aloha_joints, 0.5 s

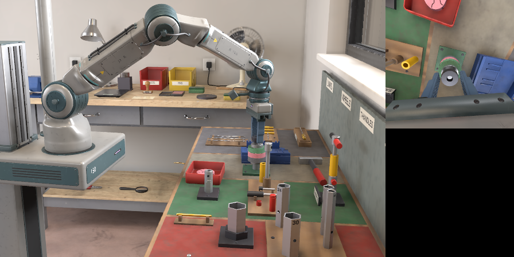R joints 1 50 32 78 -28 61 -169, 639 192 120, -1 0 -100, -42 91 0, 43. Torso joints 563. Base. Camera 755 -1314 522, -21 95 -24, 98 22 0
[0.012, 0.866, 0.566, 1.355, -0.485, 1.065, -2.943, 0.39, 0.563, 0.000, 0.000, 0.000]

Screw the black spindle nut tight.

[-0.016, 0.856, 0.520, 1.353, -0.448, 1.056, -2.766, 0.00, 0.563, 0.000, 0.000, 0.000]
